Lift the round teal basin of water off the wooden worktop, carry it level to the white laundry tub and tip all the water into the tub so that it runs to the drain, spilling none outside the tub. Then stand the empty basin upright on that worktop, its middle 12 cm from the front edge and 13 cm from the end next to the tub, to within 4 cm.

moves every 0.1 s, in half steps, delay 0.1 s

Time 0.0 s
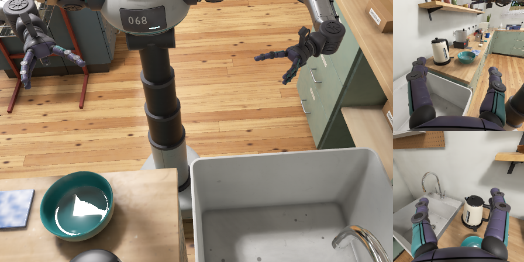C552 R433609368554507416416494445083t500450596i508549597m492549597e364604436 L538642405415507447448513585083t500550596i508451597m492451597e564631482

hold
R500506500 L500504500
R500520500e500520500 L500518500e500518500
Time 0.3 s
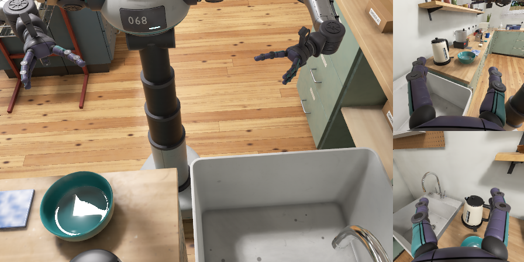C552 R433609368554507416416494445083t500450596i508549597m492549597e364604436 L538642405415507447448513585083t500550596i508451597m492451597e564631482

R500534500e500536500 L500536500e500538500
R500544500e500544500 L500546500e500546500
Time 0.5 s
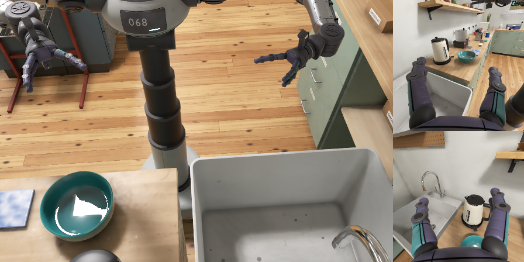C552 R433612368554507416416494445083t500450596i508549597m492549597e364606436 L538645405415507447448513585083t500550596i508451597m492451597e564632482

R500546500e500544500 L500544500e500542500
R499540501e501542501 L500538500e500542500
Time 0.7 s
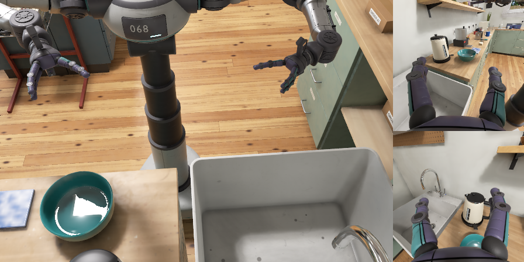C552 R433617368554507416416494445083t500450596i508549597m492549597e364610436 L538650405415507447448513584083t500550596i508451597m492451597e564637482

R500524500e501528501 L500524500e499532501
R500508500
